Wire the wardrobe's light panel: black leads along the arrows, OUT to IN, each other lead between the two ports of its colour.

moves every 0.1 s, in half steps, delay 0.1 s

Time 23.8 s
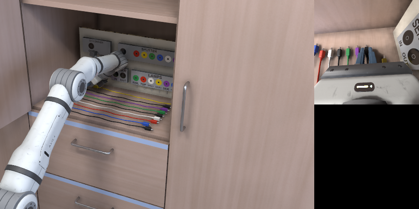C525 R422659621430567526534499594011e436614517

hold
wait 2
R500484500500502500500
R500470500500506500500
R502462501500516500500
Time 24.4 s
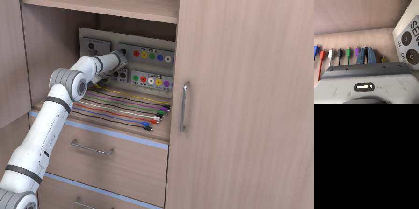C525 R422657621430567527535499594011e436613517

R502466504500528500500
R504470505500536500500
R502476504500538500500
R504482505500540500500
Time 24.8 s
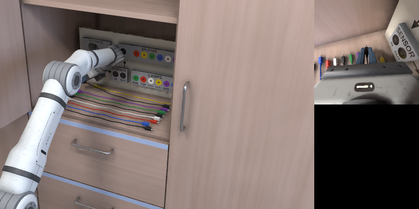C525 R423651622437566540553499585011e433605511

R504484505500540500500
R504484505500540500500
R503486507498540499500
R503488507498540499500
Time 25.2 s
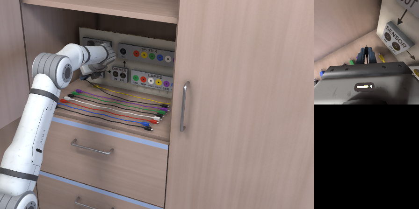C525 R423647623451566557576499565011e429596502

R504490505501540498500
R502490504501540498500
R502490504500540500500
R503492507500540500500
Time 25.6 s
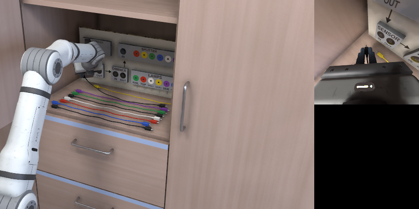C525 R424645625470566569591499541011e424591496

R504496505500540500500
R503496507500540500500
R504496505500542500500
R503496507500542500500
